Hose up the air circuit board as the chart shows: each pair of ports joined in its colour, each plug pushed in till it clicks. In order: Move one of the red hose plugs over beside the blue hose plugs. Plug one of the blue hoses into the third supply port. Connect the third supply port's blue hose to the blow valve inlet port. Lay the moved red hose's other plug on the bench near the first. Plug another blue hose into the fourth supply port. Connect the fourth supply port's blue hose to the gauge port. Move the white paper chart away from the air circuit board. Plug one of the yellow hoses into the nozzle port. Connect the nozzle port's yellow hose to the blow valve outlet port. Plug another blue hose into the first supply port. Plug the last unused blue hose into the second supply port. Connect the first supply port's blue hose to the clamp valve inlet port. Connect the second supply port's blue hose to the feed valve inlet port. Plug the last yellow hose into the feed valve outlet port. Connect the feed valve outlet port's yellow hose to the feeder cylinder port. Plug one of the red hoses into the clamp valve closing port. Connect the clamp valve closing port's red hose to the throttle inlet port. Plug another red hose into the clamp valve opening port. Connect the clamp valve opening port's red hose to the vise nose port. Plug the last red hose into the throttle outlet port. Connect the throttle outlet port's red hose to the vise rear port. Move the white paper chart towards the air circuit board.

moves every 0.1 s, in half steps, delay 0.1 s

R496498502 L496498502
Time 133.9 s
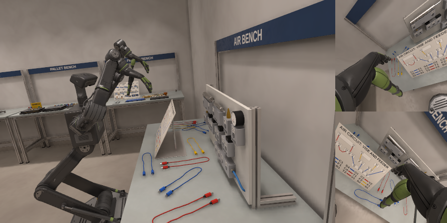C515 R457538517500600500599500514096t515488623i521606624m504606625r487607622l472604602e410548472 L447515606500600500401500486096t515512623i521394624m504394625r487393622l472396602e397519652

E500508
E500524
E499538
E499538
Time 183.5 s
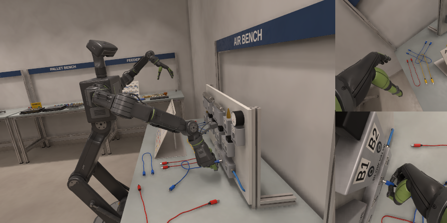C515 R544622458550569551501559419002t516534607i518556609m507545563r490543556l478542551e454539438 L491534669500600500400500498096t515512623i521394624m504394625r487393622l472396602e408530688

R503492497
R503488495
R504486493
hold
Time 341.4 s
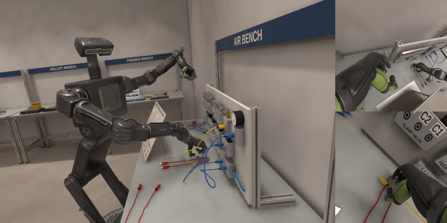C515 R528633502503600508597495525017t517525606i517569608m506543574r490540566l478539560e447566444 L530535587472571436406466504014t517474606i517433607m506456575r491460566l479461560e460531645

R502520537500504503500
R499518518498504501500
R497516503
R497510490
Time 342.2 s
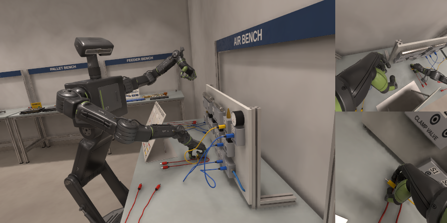C515 R529639504502600507597497523016t517525606i517569608m506543574r490540566l478539560e448568448 L530535587472571436406466504014t517474606i517433607m506456575r491460566l479461560e460532645

hold
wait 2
Rt500500501
R497502497500500500500t500504501i500495500
R496504498
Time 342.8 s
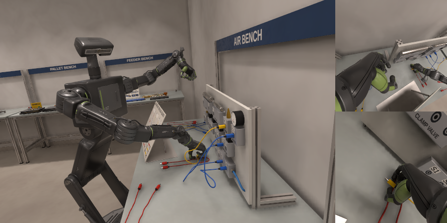C515 R529639504501600508597497523016t517525606i517569608m506543574r490540566l478539560e448568448 L530535588472571436406466504014t517474606i517433607m506456575r491460566l479461560e460531645

Ri500495500
R499506498t500503500i501495500
R499506498i501495500
Rt500498501i501495500
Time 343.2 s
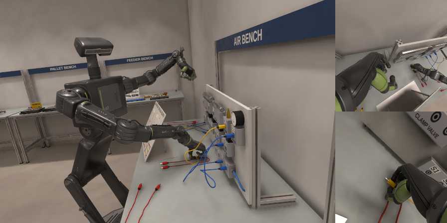C515 R529640504501600507597497523010t517528606i518562608m506543574r490540566l478539560e448568449 L530535588472571436406466504014t517474606i517433607m506456575r491460566l479461560e460531645

R496502498t500497501i500495500
R496496498i500495500
R496488498i500495500
R496478498i501495500
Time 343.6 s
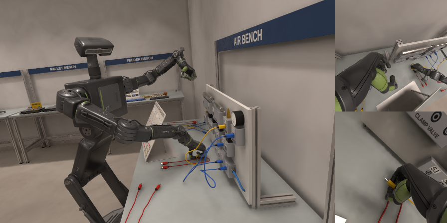C515 R529639504501600507597497523009t517526606i518557608m506543574r490540566l478539560e448568448 L530535588471571436406466504014t517474606i517433607m506456575r491460566l479461560e460532645

R497470500i501495500
R497468500i501495499
R497474500i500495499
R499486498t500505499i500496498r500500499l501500499
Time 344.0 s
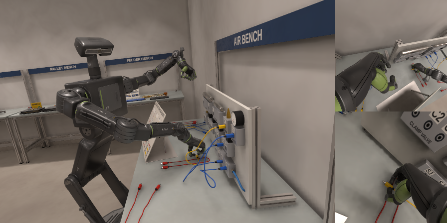C515 R529634504502600507597497523007t517526607i520551608m506543574r490540566l478539560e448566446 L530535588472571436406466504014t517474606i517433607m506456575r491460566l479461560e459532645

Rt501515495i502490493m500500498r500500497l501500497
Rt501505500i500502501m500500501r500501500l501500500
Rt500504501i499504502m500500501r500500501l500500501
R496494488t500493502i497520503
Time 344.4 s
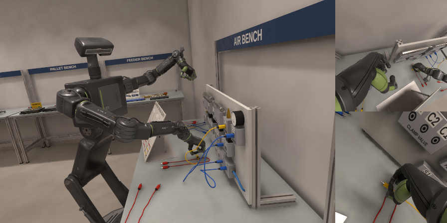C515 R529633504501600507597497523000t518534605i520547606m506543574r490540565l479539559e448566446 L530535588472571436406466504014t517474606i517433607m506456575r491460566l479461560e460532645

R495492468t499491502i497520501
R495492463e497488477
R497494477t499496500
R498496491t500499499
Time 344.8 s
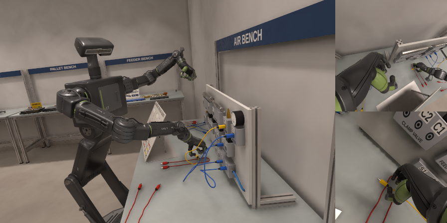C515 R528632499502600508597497523015t517525608i517568608m506543574r490540566l479539560e447564441 L530535588472571436406466504014t517474606i517433607m506456575r491460566l479461560e460532645

hold
hold
hold
hold
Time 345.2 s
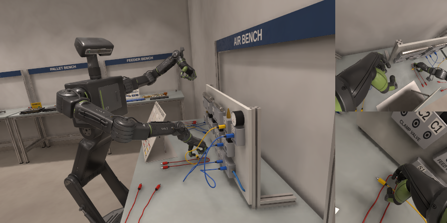C515 R528632498501600507597497523016t517525607i517569608m506543574r490540566l479539560e447564441 L530535588472571436406466504014t517474606i517433607m506456575r491460566l479461560e460532645

R495506525
R492514548500498500500
R493520549502498499500
R497520531500498497500
